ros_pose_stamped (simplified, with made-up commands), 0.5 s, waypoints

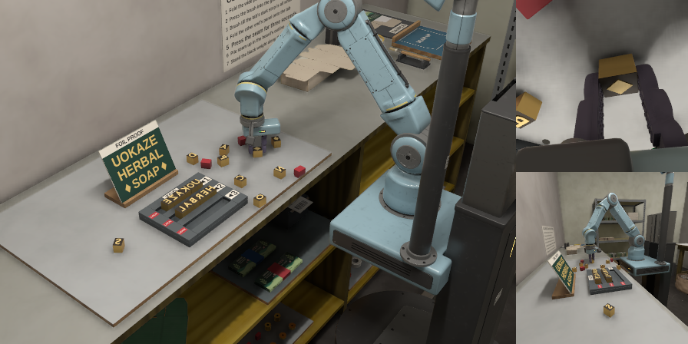R 500 139 37, -1 0 -100, -67 -74 1, 26. Camera -496 1366 1064, 51 -64 -57, -78 -62 0
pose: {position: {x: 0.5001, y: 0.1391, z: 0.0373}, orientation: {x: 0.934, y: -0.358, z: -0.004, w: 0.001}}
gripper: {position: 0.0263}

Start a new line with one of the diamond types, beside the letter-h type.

pose: {position: {x: 0.4921, y: 0.1639, z: 0.0869}, orientation: {x: 0.916, y: -0.401, z: -0.002, w: 0.000}}
gripper: {position: 0.0005}
